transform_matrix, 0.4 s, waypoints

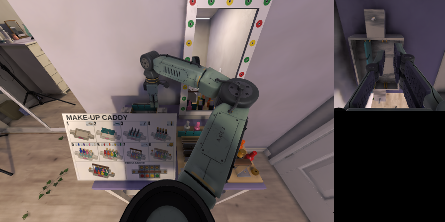R 743 76 129, 1 1 -100, -100 0 -1, 15. Base. Camera 238 0 554, 72 0 -70, 1 -100 0
matrix: -0.003 -1.000 0.011 0.743 -1.000 0.003 0.008 0.076 -0.008 -0.011 -1.000 0.129; gripper: 0.015
base: 0.000 0.000 0.000

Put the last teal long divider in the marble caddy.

matrix: 0.004 -1.000 0.003 0.655 -1.000 -0.004 0.008 -0.049 -0.008 -0.003 -1.000 0.132
